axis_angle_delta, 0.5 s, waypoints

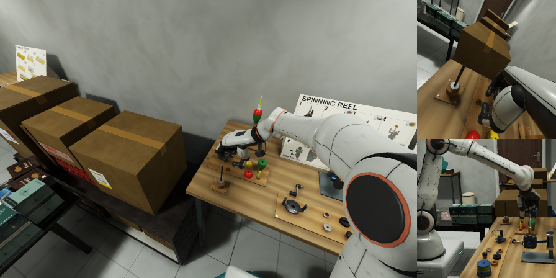R 509 291 34, -4 3 -100, 17 99 2, 9, tips 25 45 154, 25 89 156, 9 62 105, -14 57 94, -30 56 85. Camera 19 190 607, 70 29 -66, 39 -92 0

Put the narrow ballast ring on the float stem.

position: -0.9 0.2 -0.7; rotation: 0.26 -0.79 0.56 0.2; gripper: 0.9; thumb: 0.0 0.0 0.0; index: 0.0 0.0 0.0; middle: 0.0 0.0 0.0; ring: 0.0 0.0 0.0; little: 0.0 0.0 0.0
